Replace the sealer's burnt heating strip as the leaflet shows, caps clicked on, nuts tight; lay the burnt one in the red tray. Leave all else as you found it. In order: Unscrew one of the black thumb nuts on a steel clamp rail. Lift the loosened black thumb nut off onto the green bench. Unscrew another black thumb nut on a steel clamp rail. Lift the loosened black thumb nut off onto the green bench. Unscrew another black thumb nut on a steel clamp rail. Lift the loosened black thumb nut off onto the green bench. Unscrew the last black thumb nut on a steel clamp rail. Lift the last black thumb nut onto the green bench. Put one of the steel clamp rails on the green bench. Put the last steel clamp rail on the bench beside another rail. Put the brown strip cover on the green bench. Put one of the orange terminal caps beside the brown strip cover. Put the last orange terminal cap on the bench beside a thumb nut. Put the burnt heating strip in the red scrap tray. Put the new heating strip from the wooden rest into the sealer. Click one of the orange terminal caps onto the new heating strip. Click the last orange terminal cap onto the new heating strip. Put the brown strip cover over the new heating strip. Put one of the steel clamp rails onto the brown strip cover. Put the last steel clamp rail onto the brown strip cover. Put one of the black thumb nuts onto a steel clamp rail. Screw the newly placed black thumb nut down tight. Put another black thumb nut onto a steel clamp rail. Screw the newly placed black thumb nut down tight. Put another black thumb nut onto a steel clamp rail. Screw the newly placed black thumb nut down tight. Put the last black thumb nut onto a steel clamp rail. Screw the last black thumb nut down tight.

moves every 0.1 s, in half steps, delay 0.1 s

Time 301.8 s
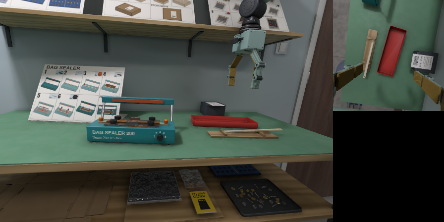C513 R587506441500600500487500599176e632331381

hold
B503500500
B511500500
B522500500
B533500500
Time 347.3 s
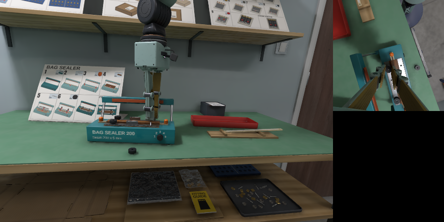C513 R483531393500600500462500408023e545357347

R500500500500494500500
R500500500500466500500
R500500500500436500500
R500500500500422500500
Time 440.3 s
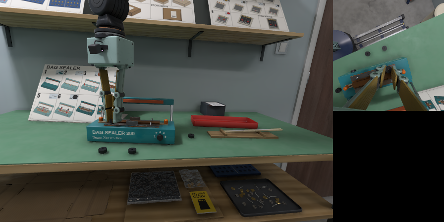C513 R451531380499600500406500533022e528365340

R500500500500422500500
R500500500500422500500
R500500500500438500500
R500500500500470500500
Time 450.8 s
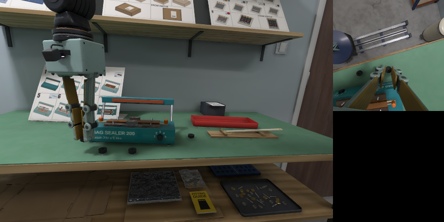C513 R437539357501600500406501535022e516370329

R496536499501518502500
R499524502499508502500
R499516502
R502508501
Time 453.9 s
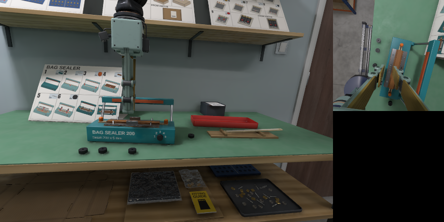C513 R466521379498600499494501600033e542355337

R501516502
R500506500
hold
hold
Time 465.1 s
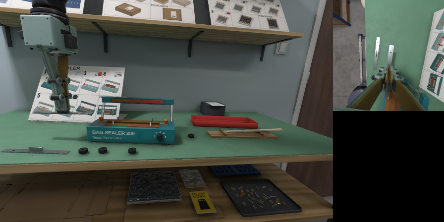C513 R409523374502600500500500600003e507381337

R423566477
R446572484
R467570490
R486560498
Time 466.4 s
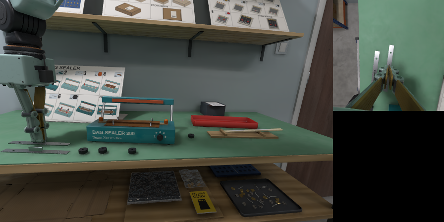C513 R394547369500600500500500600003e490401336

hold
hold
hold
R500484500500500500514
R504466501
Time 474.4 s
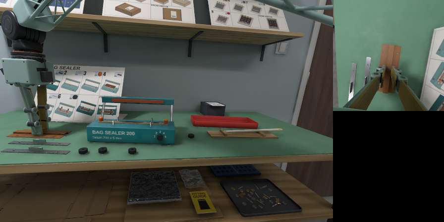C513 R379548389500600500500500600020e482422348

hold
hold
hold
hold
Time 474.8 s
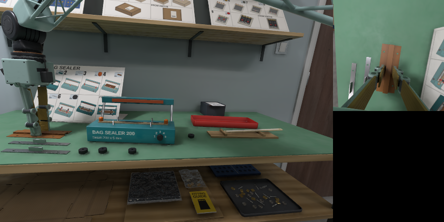C513 R379548389500600500500500600031e482423348

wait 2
R500486500500500500503
R502470499
R521456498
R542454498
R566450497
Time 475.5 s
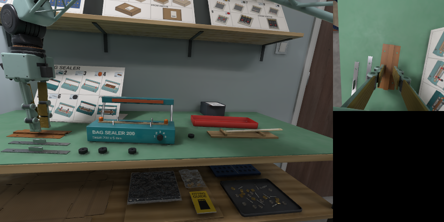C513 R381543389500600500500500600034e484418347

R581450495
R591454496
R593460497
R595464496
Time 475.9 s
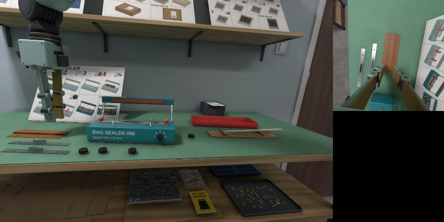C513 R397533389499600501500499600034e496398345

R596466494
R595468496
R594472495
R585478497
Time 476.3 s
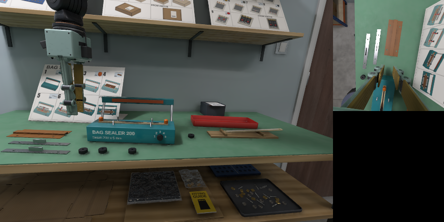C513 R418526388498600501500499600034e511380343

R574486497
R559496497
R545502497
R528512498
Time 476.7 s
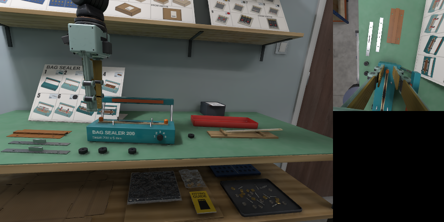C513 R434522387498600501500499600034e522370342

R513514500
R502512501
hold
hold
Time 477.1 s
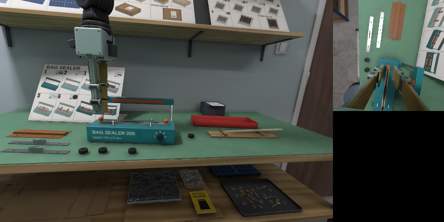C513 R438525387500600500500500600034e522370343

hold
R500512500500500500492
R500524500
R500530500
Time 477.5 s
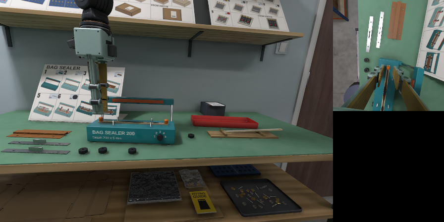C513 R438525387500600500500500600034e522370343

R500526500
R500522500
R500514500
R500506500
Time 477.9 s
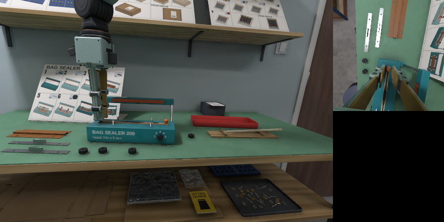C513 R438531387500600500500500600026e519373344

hold
hold
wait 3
R500498500
hold
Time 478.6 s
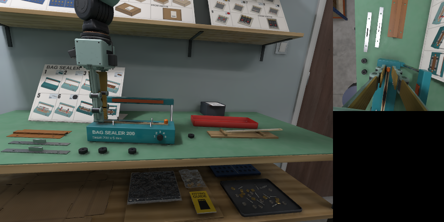C513 R438532387500600500500500600026e519373344

hold
hold
R500500500500500500482
hold
hold
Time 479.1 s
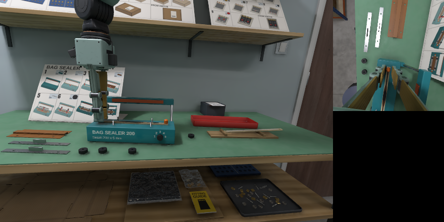C513 R438532387500600500500500600025e519373344

hold
hold
hold
R500490500
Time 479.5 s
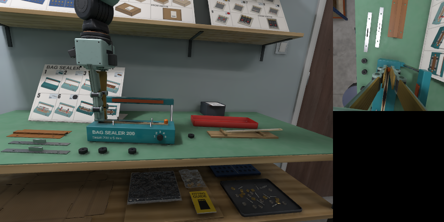C513 R438532387500600500500500600014e519373344

R500480500
R500470500
R496474501
R475478499
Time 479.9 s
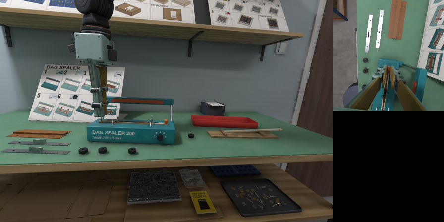C513 R438527387500600500500500600014e521371343

R451488497
R428512497
R415536497
R421556497
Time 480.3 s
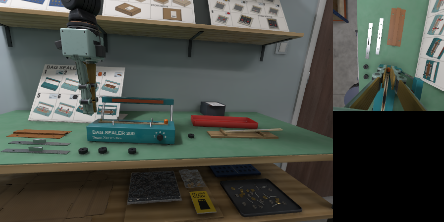C513 R426527386501600500500500600014e516375343

R440566498
R461566498
R477562499
R490550499
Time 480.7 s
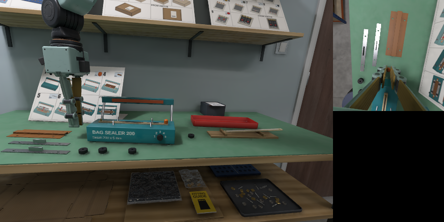C513 R415540386502600500500500600014e503389345

R498540499
R500526500
R499516502
R502508501
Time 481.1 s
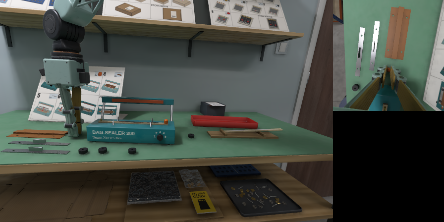C513 R414548386500600500500500600014e500393346

hold
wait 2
R500502500500500500512
hold
hold
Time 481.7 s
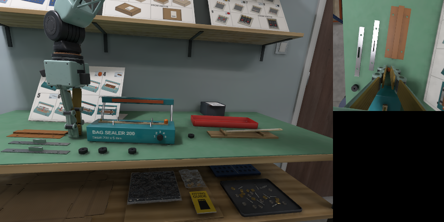C513 R414548386500600500500500600014e500393346

hold
hold
hold
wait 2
R500484500500500500508
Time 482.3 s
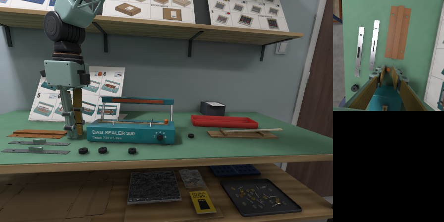C513 R414548386500600500500500600026e500393346

R500466500
R506444500
R519432500
R542422500
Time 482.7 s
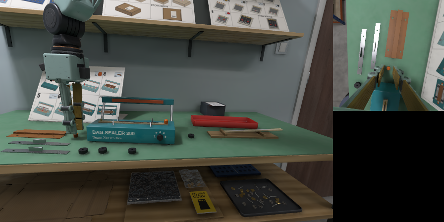C513 R414542386500600500500500600034e503389345

R565422501
R584434500
R596448500
R602462500
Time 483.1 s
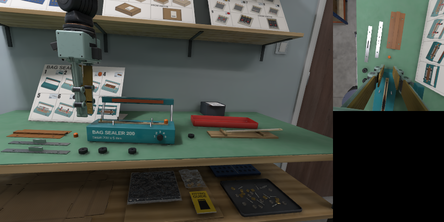C513 R427526386498600501500499600034e516375342

R606470501
R606480501
R610486502
R611492500
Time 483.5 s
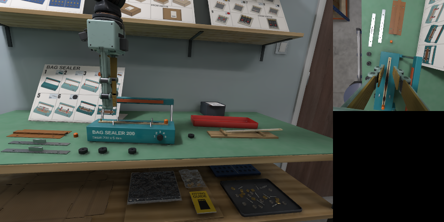C513 R450519386498600501500499600034e533361340

R611496500
R611500500
R608506502
R600510501
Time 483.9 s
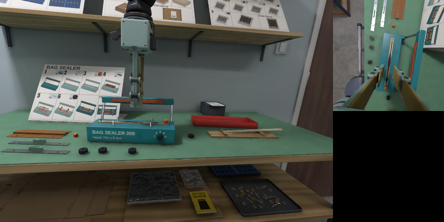C513 R473518386498600501500499600034e547352339

R587514502
R571518501
R554520502
R534522500
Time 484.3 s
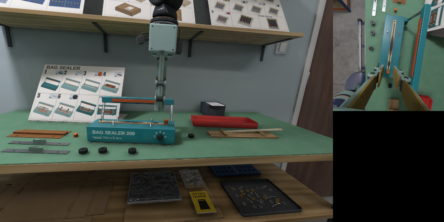C513 R492521386498600500500500600034e557348339

R515520500
hold
R500504500
hold
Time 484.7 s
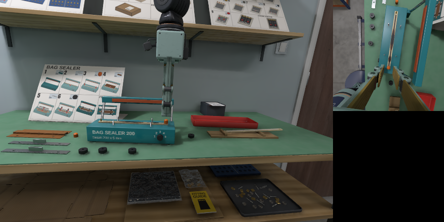C513 R497524387499600500500500600034e557349340

hold
R500514500500500500492
R500526500
R499530502
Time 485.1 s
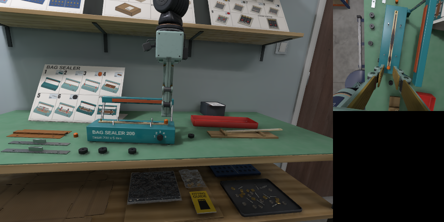C513 R497525386500600500500500600034e556349341

R500524500
R500520500
R500514500500500500500
R500506500
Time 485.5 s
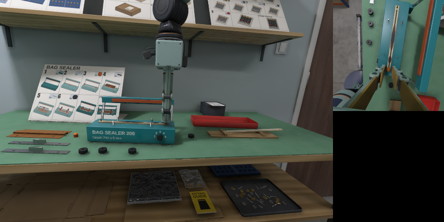C513 R497531387500600500500500600026e552352344

hold
R500500500
hold
R500500500500500500482
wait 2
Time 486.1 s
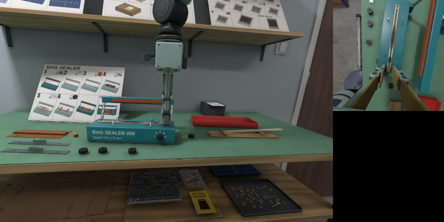C513 R497532387500600500500500600026e552352344

hold
hold
hold
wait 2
R500490500
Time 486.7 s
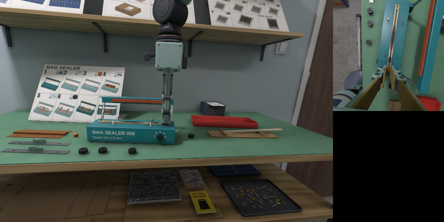C513 R497532387500600500500500600014e552352344

R500480500
R500472500
R504472499
R523476494
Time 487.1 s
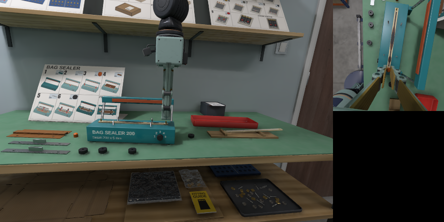C513 R497528387500600500500500600014e554350342

R543484488
R564512482
R576540477
R573558478
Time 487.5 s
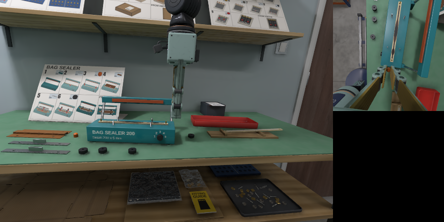C513 R507528384499600500500500600014e560347340

R565558480
R550558486
R535554488499500496500
R519548493
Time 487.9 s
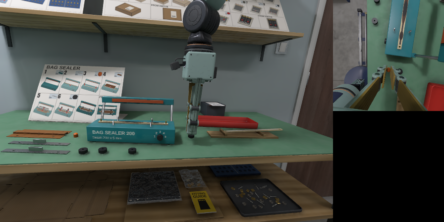C513 R520540380499600500500500600014e560349345

R507538498
R502526501
R500516500
R500508500
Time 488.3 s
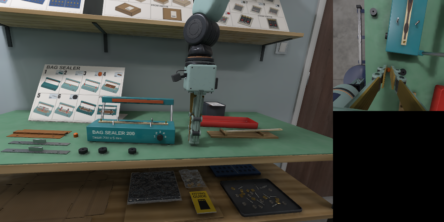C513 R522548379501600500500500600014e554353350

hold
hold
R500500500
hold
hold
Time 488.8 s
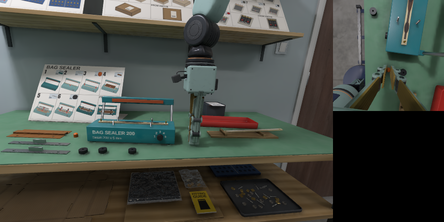C513 R522548379500600500500500600014e554354351

hold
R500500500500500500512
hold
hold
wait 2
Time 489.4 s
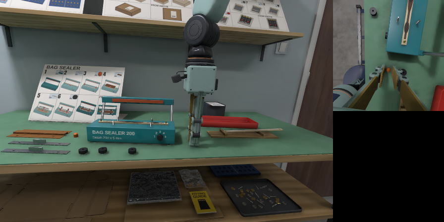C513 R522548379500600500500500600026e554354351

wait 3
R500486500500500500508
R498468499
R494448500
R483436501500500500500
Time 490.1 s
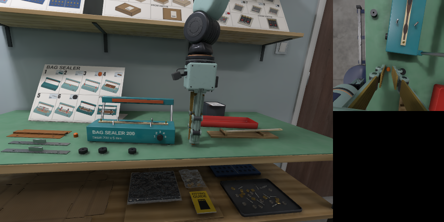C513 R521545379500600500500500600030e556352348

R461426505
R439426509
R419436511
R408450514
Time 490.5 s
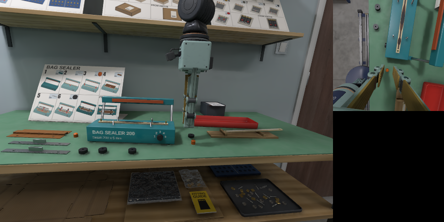C513 R514530380500600501500499600034e563346339

R399466515
R397476515
R395484514
R397494515
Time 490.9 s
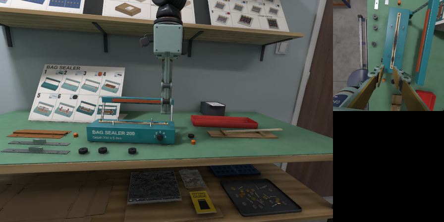C513 R493521383502600500500500600034e556348337

R404504513
R417514510
R436524510
R454530507
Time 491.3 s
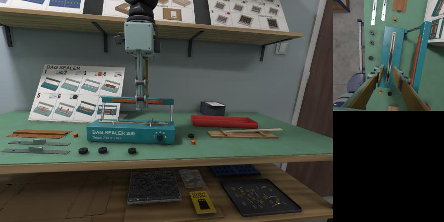C513 R474521386502600500500500600034e544355340

R474528503
R491522501
R499512502
R500504500
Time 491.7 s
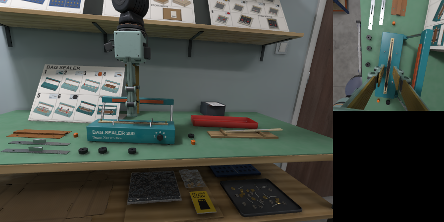C513 R467526387501600500500500600034e538359342

hold
hold
R500514500499500502490
R498526499
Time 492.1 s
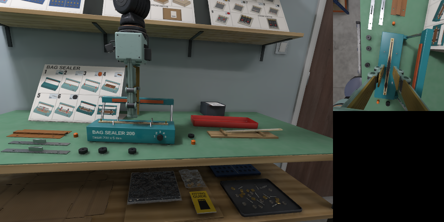C513 R467527387500600500500500600034e538359342

R498530499500500500500
R500524500
R500520500
R500516500
